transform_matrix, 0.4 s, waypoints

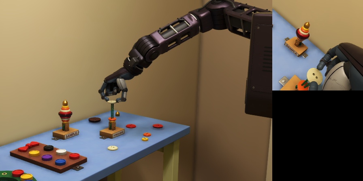R 579 -70 105, -3 18 -98, 99 15 0, 15, tips 14 20 91, 15 57 92, 5 37 56, -8 35 50, -18 34 46. Camera -171 938 424, 54 -82 -22, -83 -55 2
matrix: -0.146 0.989 -0.026 0.579 0.972 0.148 0.184 -0.070 0.186 0.002 -0.983 0.105; gripper: 0.015; thumb: 0.014 0.020 0.091; index: 0.015 0.057 0.092; middle: 0.005 0.037 0.056; ring: -0.008 0.035 0.050; little: -0.018 0.034 0.046

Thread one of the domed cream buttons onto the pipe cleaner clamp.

matrix: -0.148 0.989 -0.027 0.579 0.972 0.150 0.183 -0.070 0.185 0.000 -0.983 0.079; gripper: 0.000; thumb: 0.014 0.023 0.090; index: 0.015 0.052 0.090; middle: 0.005 0.037 0.055; ring: -0.008 0.036 0.049; little: -0.018 0.035 0.045
